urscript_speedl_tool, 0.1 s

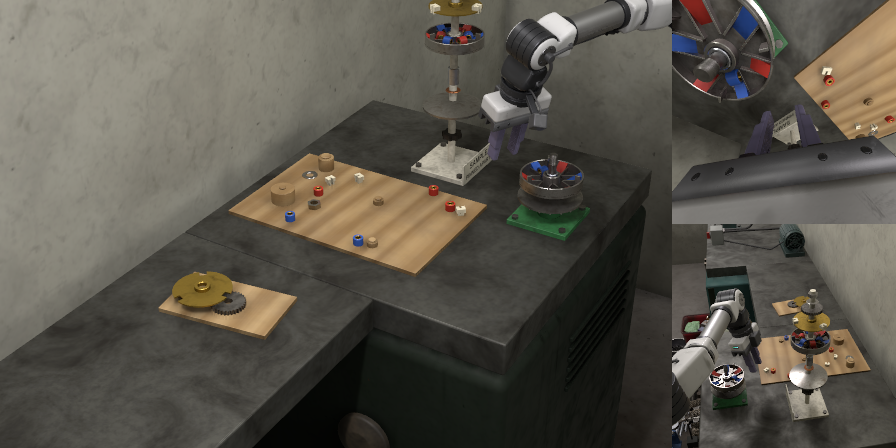R 265 879 1663, -12 96 24, -89 0 -46, 31. Base. Camera 1856, -2 52 85, 100 3 0

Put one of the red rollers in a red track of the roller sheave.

speedl(in_tool([-0.086, 0.137, 0.146, 0.00, -0.81, -0.03]), a=5)
rq_move(183)
set_base([0.000, 0.000, 0.00])
